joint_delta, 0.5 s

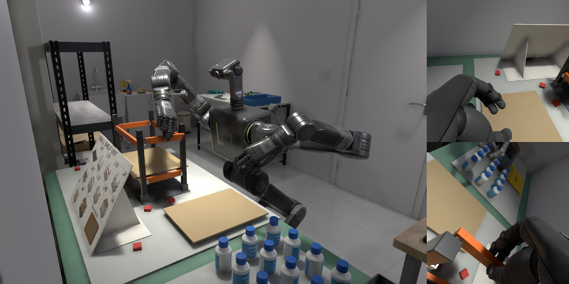R joints 148 18 -116 96 -35 44 149, 427 63 283, 23 -1 -97, 5 100 0, 6, tips 15 34 124, 24 55 125, 6 54 125, -9 40 61, -19 36 57. L joints 93 119 -61 124 -50 63 -154, 298 374 241, 7 -64 -76, -99 -11 0, 29, tips 15 -25 125, 24 -69 126, 7 -69 125, -10 -40 66, -21 -39 60. Torso joints 220. Base. Camera 867 1055 598, -53 -79 -30, -83 55 0

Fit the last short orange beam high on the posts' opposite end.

R519515480520498490529494t502520492i497490496m499490495r500500500l501500500 Lt500500500i500500500r500500500l500500500 B500500500
